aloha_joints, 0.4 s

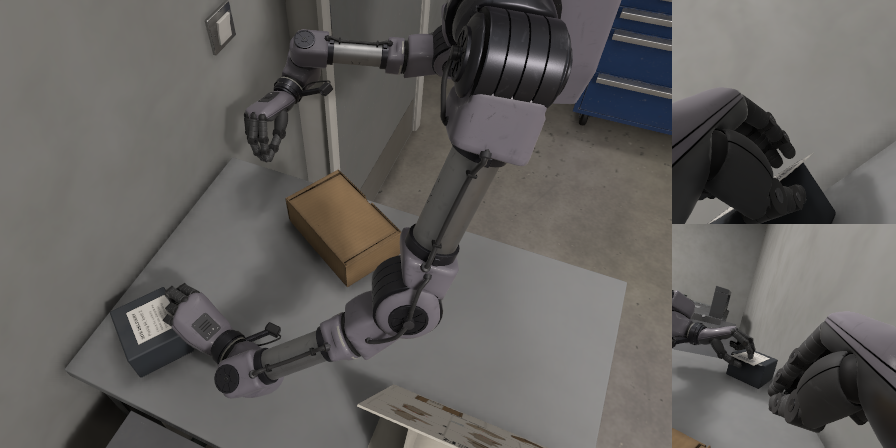R joints -6 10 103 81 -65 -54, 419 -102 162, 7 67 -74, 59 57 57, 0, tips 15 41 124, 21 51 125, 5 49 125, -12 41 60, -27 39 55. L joints 11 17 51 133 -53 -125, 542 214 77, 67 -48 -57, -47 33 -82, 26, tips 15 -26 124, 22 -68 125, 5 -67 125, -11 -40 66, -27 -38 60. Torso joints 691. Base. Camera 162 747 1012, 9 -62 -78, -100 -8 -5
[0.197, 0.291, 0.890, 2.314, -0.934, -2.180, 0.28, 0.015, -0.026, 0.124, 0.022, -0.068, 0.125, 0.005, -0.067, 0.125, -0.011, -0.040, 0.066, -0.027, -0.038, 0.060, -0.097, 0.181, 1.792, 1.415, -1.143, -0.946, 0.00, 0.015, 0.041, 0.124, 0.021, 0.051, 0.125, 0.005, 0.049, 0.125, -0.012, 0.041, 0.060, -0.027, 0.039, 0.055, 0.691, 0.000, 0.000, 0.000]

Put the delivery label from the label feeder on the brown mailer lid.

[0.195, 0.291, 0.895, 2.312, -0.930, -2.178, 0.18, 0.015, -0.030, 0.124, 0.022, -0.064, 0.125, 0.005, -0.062, 0.125, -0.011, -0.039, 0.066, -0.027, -0.037, 0.059, -0.097, 0.181, 1.792, 1.416, -1.143, -0.946, 0.00, 0.015, 0.044, 0.123, 0.021, 0.049, 0.125, 0.005, 0.049, 0.124, -0.011, 0.041, 0.059, -0.027, 0.038, 0.054, 0.691, 0.000, 0.000, 0.000]
